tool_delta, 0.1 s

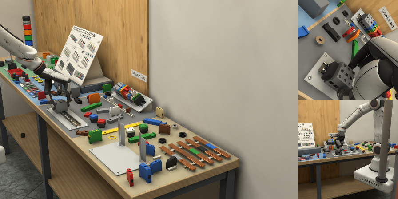R -432 704 1858, 12 98 -17, 83 0 56, 31, tips 20 31 176, 20 101 178, 9 64 89, -15 61 80, -31 59 72. Base. Camera 1532, 0 34 94, 100 0 0

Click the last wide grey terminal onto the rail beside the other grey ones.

R499500499500500500485t501521496i503478495m500500500r500500500l501500501 B500500500
